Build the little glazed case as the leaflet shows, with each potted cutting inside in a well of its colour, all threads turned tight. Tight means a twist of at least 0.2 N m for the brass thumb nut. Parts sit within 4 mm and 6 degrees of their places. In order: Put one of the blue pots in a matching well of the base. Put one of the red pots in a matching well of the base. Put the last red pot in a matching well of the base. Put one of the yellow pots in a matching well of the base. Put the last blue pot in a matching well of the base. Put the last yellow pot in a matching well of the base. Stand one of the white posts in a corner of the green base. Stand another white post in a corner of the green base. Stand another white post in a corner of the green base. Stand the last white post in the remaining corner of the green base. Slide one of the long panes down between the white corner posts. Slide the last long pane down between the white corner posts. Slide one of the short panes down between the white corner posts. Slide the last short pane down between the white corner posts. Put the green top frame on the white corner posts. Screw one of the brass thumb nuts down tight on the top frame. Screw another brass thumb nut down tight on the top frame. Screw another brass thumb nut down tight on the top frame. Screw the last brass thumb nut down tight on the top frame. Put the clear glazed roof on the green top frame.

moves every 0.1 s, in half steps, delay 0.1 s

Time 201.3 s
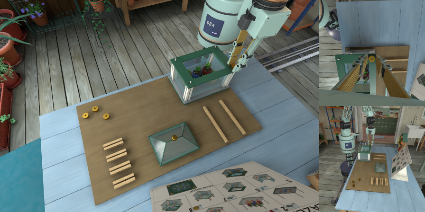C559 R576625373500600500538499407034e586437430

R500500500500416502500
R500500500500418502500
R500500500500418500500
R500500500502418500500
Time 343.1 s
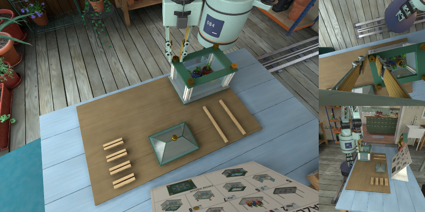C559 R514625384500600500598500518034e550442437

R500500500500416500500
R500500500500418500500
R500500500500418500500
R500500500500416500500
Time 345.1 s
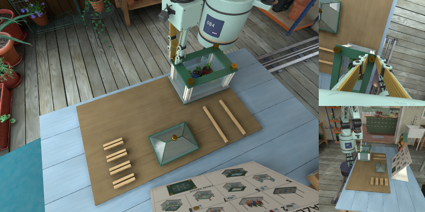C559 R514626384500600500463500593025e550442437

R500500500500584500500
R500500500500582500500
R500500500500584500495
R500500500500584500500
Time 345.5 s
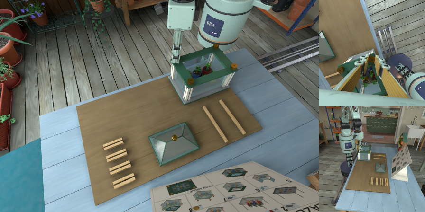C559 R514626385500600500524500597025e550442437

R500500500500584500500
R500500500500582500500
R500500500500582500500
R500500500500584500500
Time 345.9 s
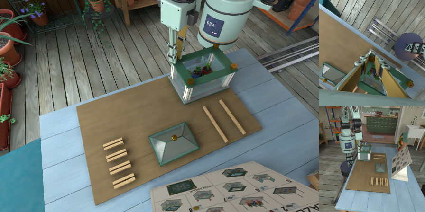C559 R514626385500600500575500566025e550442437

R500500500500584500500
R500498500500582500500
R500498500500582500500
R500498500500584500500
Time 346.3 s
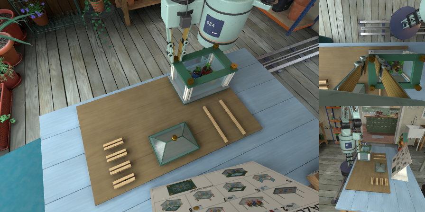C559 R514626385500600500599500510025e549442437

R500498500500584502500
R500498500500582502500
R500498500498582500500
R500498500498584498500
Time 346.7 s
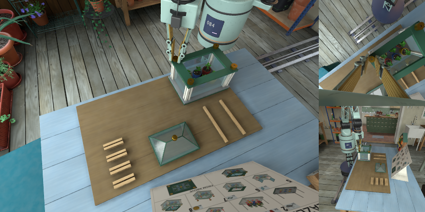C559 R514626385499600500587501451024e550441437

R498498500500584500500
R500498500500582500500
R500498500500582500500
R500498500500584500500
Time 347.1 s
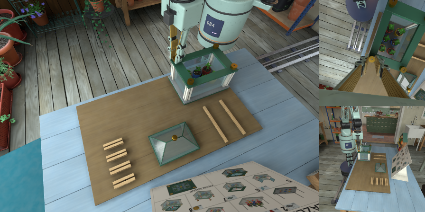C559 R514626385500600500543500410024e550442437

R500498500500584500500
R500498500500582500500
R500498500500584500500
R500498500500584500500
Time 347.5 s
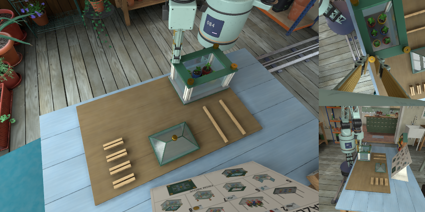C559 R514626385500600500483500401024e550442437

R500498500500582500500
R500498500500582500500
R500498500498584500500
R500498500500584500500
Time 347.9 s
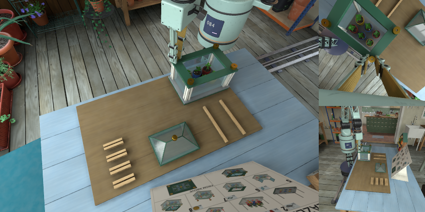C559 R514626384500600500429500429024e549442437

R500498500500582500500
R500498500500582500500
R500498500498584502500
R500498500500584502500
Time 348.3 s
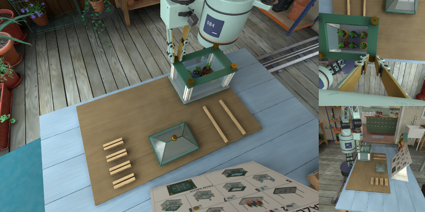C559 R514626385500600500402500483024e550441438

R500498500500582500500
R500498500500564500510
R500498500500502500500
R500498500500444500500
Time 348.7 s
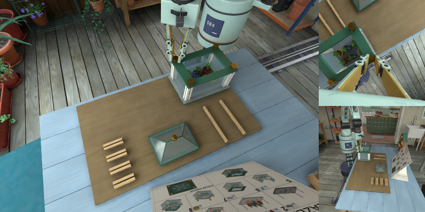C559 R514626385499600500405499532025e550442437

R500500500500420500500
R500500500500416500500
R500500500500418500500
R500500502500418500500
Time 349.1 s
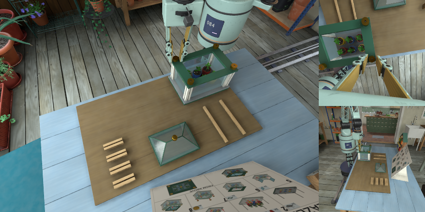C559 R514625384500600500403500475034e550441438

R500500500500418500500
R500500500500416500500
R500500500502416500500
R500500500502418500500
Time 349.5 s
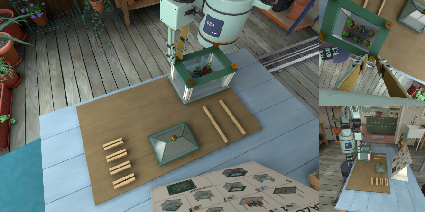C559 R514625385500600500435499424035e550441438

R500500498500418500500
R500500500500418500500
R500500502500418500500
R500502500500418500500
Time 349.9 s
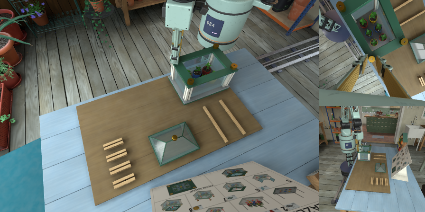C559 R514625384500600500490500401034e550441438

R500500500500418500500
R500500500500418500500
R500500500502416500500
R500500500502418500500
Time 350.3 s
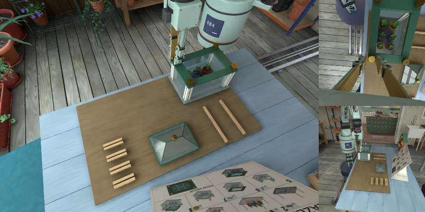C559 R514625385500600500548500412035e550441438

R500500498500418500500
R500500500500418500500
R500500502500418500500
R500500500500418500500
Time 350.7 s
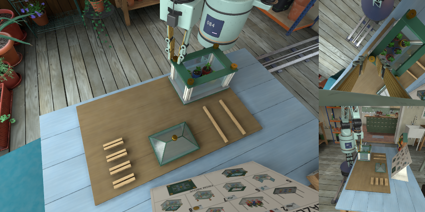C559 R514625384500600500590500456035e550442437

R500500500500416500500
R500500500500418500500
R500500500500418500500
R500500500500418500500
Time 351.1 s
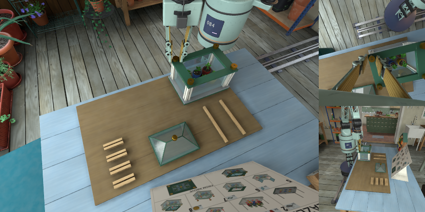C559 R514626384500600500599500515034e550441438

R500500500500418500500
R500500500500418500500
R500500500500418500500
R500500500500418500500
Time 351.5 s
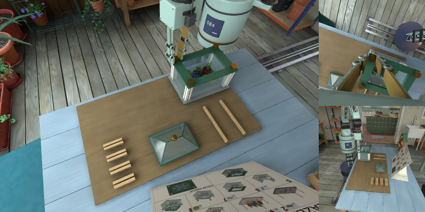C559 R514625385500600500572500569034e549442438

R500500500500418502500
R500500500500418502500
R500500500500416500500
R500500500502416500500
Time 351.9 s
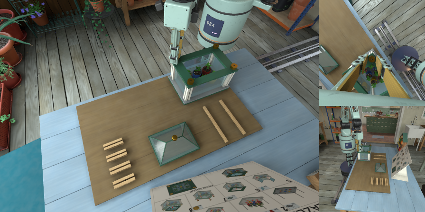C559 R514625384500600500520500598035e550441438

R500500500500418500500
R500500500500418500500
R498500502500418500500
R500500500500434500500
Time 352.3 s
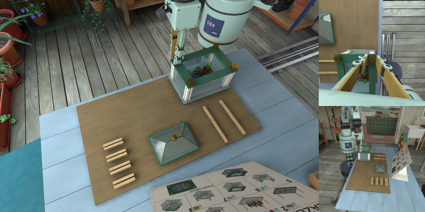C559 R514625385500600500460500591034e550441438

R500500500500466500500
R500500500500490500500
hold
hold
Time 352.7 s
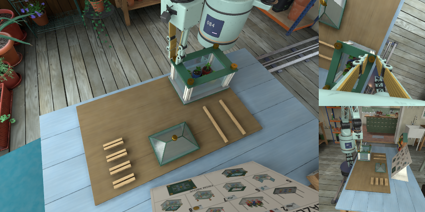C559 R514626384500600500439500580035e550441438

R500500500500534500479
R500500500500568500500
R500500500500584500500
R500500500500584500500
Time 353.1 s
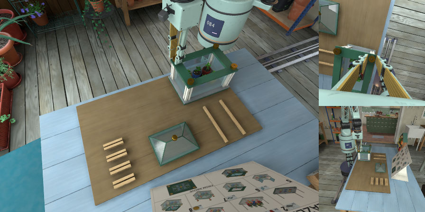C559 R514625384500600500467500594029e550441438

R500500500500584500500
R500500500500582500500
R500500500500582500500
R500500500500582500500
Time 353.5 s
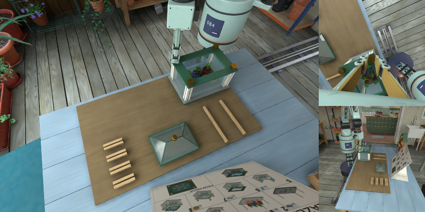C559 R514626385500600500528500596025e550442437

R500500500500582500500
R500500500500582500500
R500500500500584500500
R500500498500584500500
